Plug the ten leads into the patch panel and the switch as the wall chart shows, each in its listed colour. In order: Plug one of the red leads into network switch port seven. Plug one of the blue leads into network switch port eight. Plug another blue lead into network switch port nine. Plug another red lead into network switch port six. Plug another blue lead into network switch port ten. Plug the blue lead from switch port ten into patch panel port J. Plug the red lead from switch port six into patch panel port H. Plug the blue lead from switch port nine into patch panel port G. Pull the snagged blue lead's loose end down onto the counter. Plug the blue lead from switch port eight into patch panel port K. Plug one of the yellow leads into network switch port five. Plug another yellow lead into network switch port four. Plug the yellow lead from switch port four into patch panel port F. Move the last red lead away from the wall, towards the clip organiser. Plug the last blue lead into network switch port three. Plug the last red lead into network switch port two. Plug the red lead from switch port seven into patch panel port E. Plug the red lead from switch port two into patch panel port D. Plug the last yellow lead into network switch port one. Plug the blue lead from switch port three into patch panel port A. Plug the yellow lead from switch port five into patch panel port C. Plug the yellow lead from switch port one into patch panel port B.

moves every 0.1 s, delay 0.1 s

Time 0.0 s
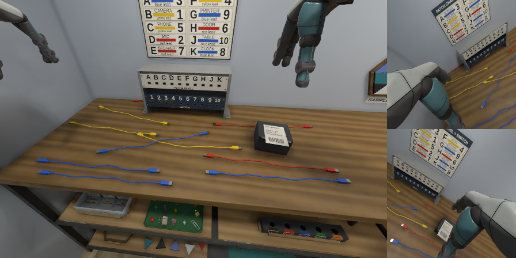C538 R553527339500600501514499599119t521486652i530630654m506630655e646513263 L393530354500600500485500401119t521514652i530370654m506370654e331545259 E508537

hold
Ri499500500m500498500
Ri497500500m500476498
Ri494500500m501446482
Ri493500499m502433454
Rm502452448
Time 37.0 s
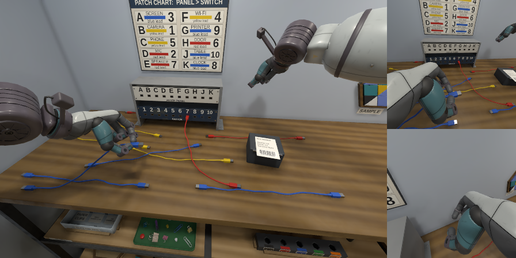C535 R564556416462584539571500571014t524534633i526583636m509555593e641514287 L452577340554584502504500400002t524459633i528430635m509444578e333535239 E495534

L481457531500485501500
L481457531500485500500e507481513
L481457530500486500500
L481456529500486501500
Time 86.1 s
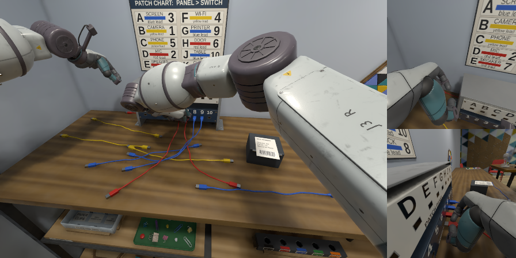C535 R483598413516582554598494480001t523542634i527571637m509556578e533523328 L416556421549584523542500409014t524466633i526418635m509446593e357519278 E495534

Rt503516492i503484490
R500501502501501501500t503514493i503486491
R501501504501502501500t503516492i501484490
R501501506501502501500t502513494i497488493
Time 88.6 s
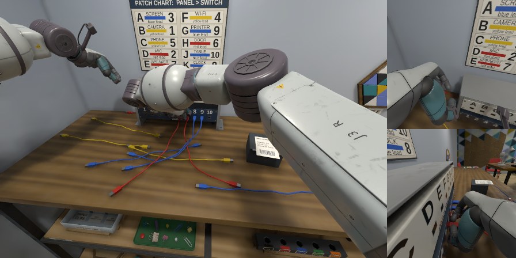C534 R483597418517582554597495476001t521542633i527571637m509556578e532529330 L416555421549584523542500409014t524466633i526418635m509446593e357519278 E495534

hold
R501503504t504515493i503485491
R500500501t501504498i501496498
R500500501t499500500i499500500
R500499501t499499500i498501500
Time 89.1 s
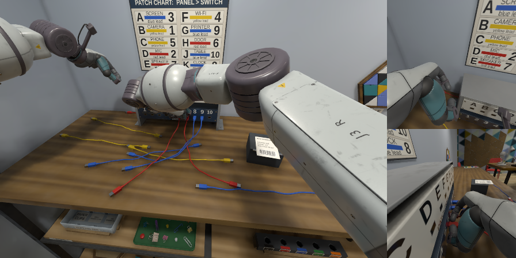C535 R483597417517582554597496476001t522542633i529570636m509556578e532529329 L416556421549584523542500409014t524466633i526418635m509446593e357519278 E495534

R499500496499500501500t500499500i499502500
R498501490499501502500t501499500
R498502486499502503500t500496500i499504500
R498502485499502503500t501493500i499508499m500499505
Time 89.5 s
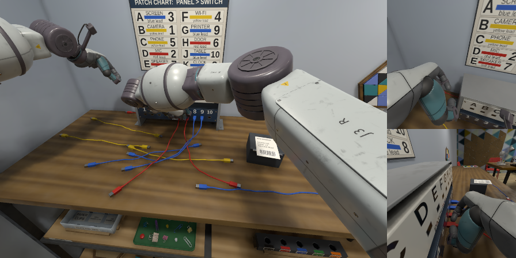C535 R482597415516583554597497475004t521540633i527572636m509556578e533528329 L416556421549584523542500409014t524466633i526418635m509446593e357519278 E495534

R498502486499502503500t502496500i499509499m500498509
R497501487499502503500t503499500i500505499m500498509
R498500492t502502500i500499500m500500508
Rt501503500m500501506
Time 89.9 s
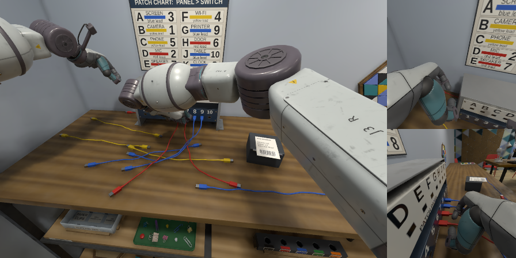C535 R481598409514584552596501473011t523536633i526581635m509553587e537527329 L416556421549584523542500409014t524466633i526418635m509446593e357519278 E495534

hold
R500500500500500500500m500500503
Rt500497500i499503500
Rt500496500i499504500
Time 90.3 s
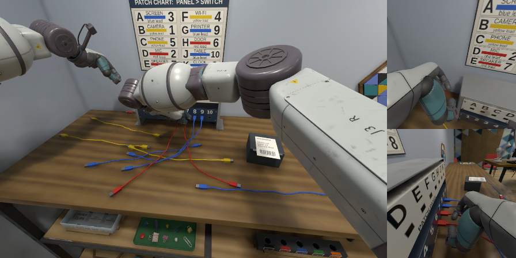C535 R481598409514584552596501473008t524538633i526578635m509554593e537527329 L416556421549584523542500409014t524466633i526418635m509446593e357519278 E495534

R500500499
Ri500502500
R500499498
R499495494
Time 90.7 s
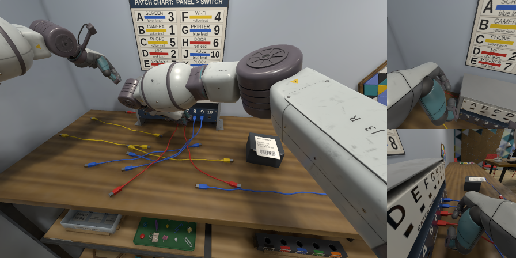C535 R481598408514584552596501473013t524535633i526582635m509554593e537527329 L416556421549584523542500409014t524466633i526418635m509446593e357519278 E495534

R498489488e503485498
R496482479500499500500e505473496
R493478472500496500500e508469495
R486482469499491500500
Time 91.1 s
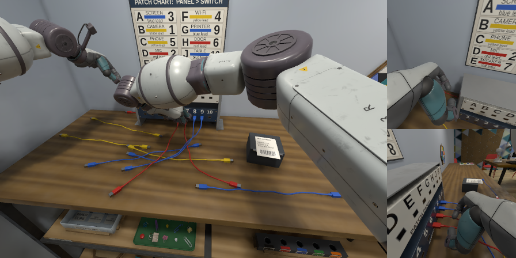C535 R480592402513584553596501474013t524535633i526583636m509554593e539521329 L416556421549584523542500409014t524466633i526418635m509446593e357518278 E495534

R479490472499485500500
R476499477499482500500
R475503481499481500500
R475504483499481500500
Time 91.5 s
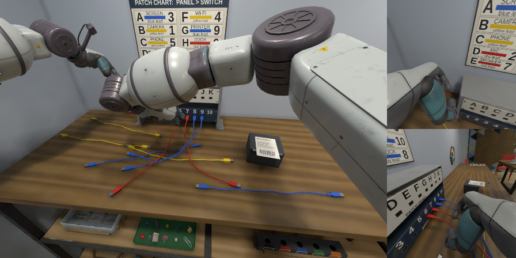C535 R471589392502584554600501495013t524534633i526583636m509554593e542513327 L416556421549584523542500409014t524466633i526418635m509446593e357519278 E495534

R475504483500480500500
R475504483500480500500
R475504483500481500500
R475504484500481500500e504499500
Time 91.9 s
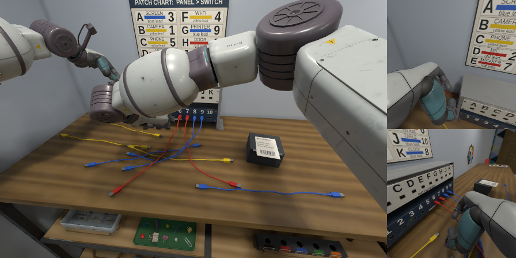C535 R460591385488584553598500522013t524534633i526583636m509554593e543511327 L416556421549584523542500409014t524466633i526418635m509446593e357519278 E495534

R475505484500481500500e508502501
R476505484499480501500e506502501
R476504484499480501500e504499500
R476504485500481501500e503499500
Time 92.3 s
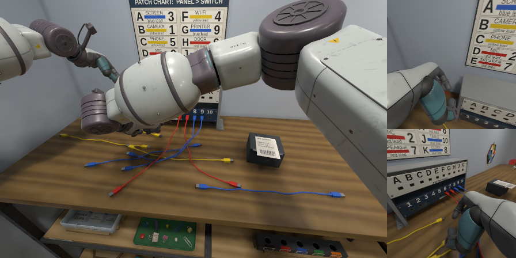C535 R449592378474584547588500548013t524534633i526583636m509554593e544510327 L416556421549584523542500409014t524466633i526418635m509446593e357518278 E495534

R475504485500481501500
R475504485500480500500
R476504485500480500500
R476504485500481501500
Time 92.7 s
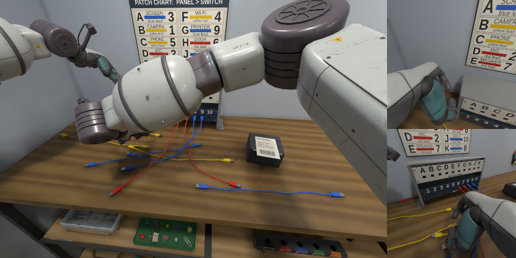C535 R439594371463584539572500570013t524534633i526583636m509554593e545510327 L416556421549584523542500409014t524466633i526418635m509446593e357519278 E495534

R475504485500481501500
R475504485500480501500
R475505485500480501500
R475505485500481501500
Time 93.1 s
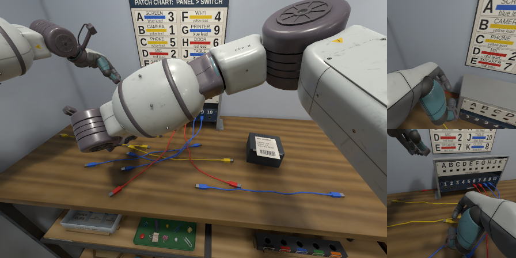C535 R428596365453584527550500586014t524534633i526583636m509554593e545511327 L416556421549584523542500409014t524466633i526418635m509446593e357519278 E495534

R475504486500481501500e499501500
R474504486500480501500
R474504486500480501500
R474504486499480501500
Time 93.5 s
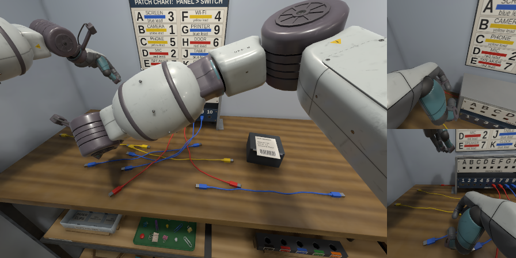C535 R417597358448584514525500597014t524534633i526583636m509554593e545511327 L416556421549584523542500409014t524466633i526418635m509446593e357518278 E495534

R475505486499481500500
R476508487500482501500
R478511489500484501500
R486516493500490501500
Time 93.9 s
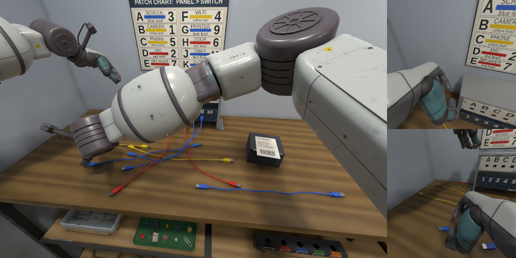C535 R407600351446584500499500600014t524534633i526583636m509554593e544514328 L416555421549584523542500409014t524466633i526418635m509446593e357518278 E495534

R494518498e496510502
R499513500500499501500e499509502
Re501504501
hold
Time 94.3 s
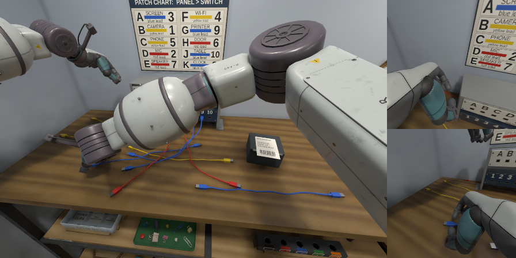C535 R404606350446584496492499600014t524534633i526583636m509554593e542518328 L416556421549584523542500409014t524466633i526418635m509446593e357519278 E495534

hold
R500501500
hold
hold
hold
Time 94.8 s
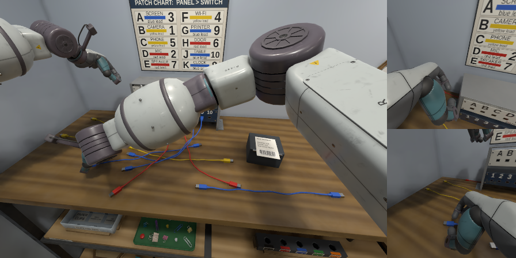C535 R404606350446584496493500600014t524534633i526583636m509554593e542519329 L416556421549584523542500409014t524466633i526418635m509446593e357519278 E495534

R498506506
R497512512
R496517515499499500500
R496518514
R498518509500500500500
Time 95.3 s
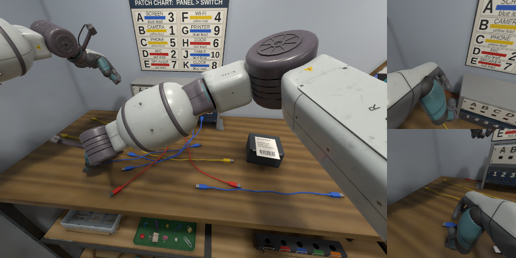C535 R403610354446584496492500600014t524534633i526583636m509554593e541522329 L416556421549584523542500409014t524466633i526418635m509446593e357519278 E495534

R499516503
R500510501
Re498501500
hold
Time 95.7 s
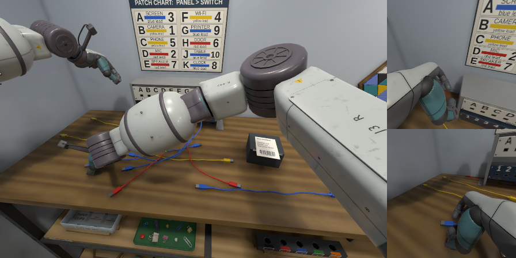C535 R402616356446584495492500600013t524535633i526582635m509554593e540527330 L416556421549584523542500409014t524466633i526418635m509446593e357519278 E495534

hold
hold
Rt499499501
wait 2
Rt499503500i500496500
Rt499505500i500495500
